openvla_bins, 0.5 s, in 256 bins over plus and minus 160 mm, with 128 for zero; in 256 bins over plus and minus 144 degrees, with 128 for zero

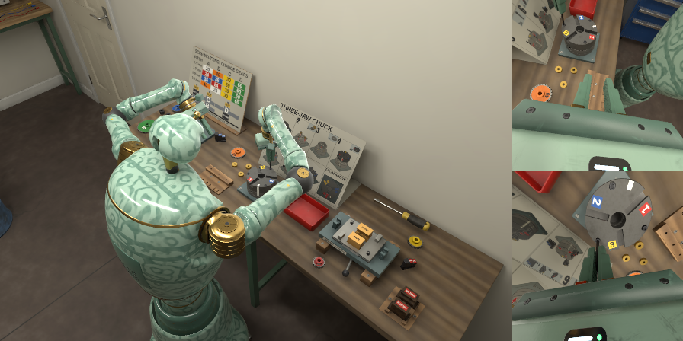R 59 -51 1552, 3 71 71, -97 18 -14, 5. L -198 -146 1544, 54 83 13, -69 52 -49, 22. Base. Camera 1212, -3 -71 -71

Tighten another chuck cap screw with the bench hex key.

128 125 123 126 97 96 1 128 128 128 128 128 128 50 128 128 128
